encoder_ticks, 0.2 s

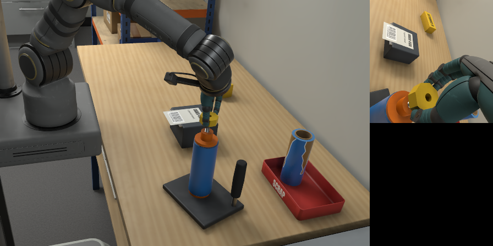R joints 54 27 4 82 35 82 -112, 395 -263 235, 0 0 -100, 60 80 0, 34, tips 13 15 104, 20 62 105, 6 61 105. Torso joints 573. Base. Camera 71 -968 707, 30 79 -54, 95 -30 8
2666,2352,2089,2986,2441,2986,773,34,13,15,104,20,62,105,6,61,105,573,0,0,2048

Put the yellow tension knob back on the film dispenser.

2666,2355,2089,2993,2442,2978,767,19,14,30,102,19,55,104,5,53,103,573,0,0,2048
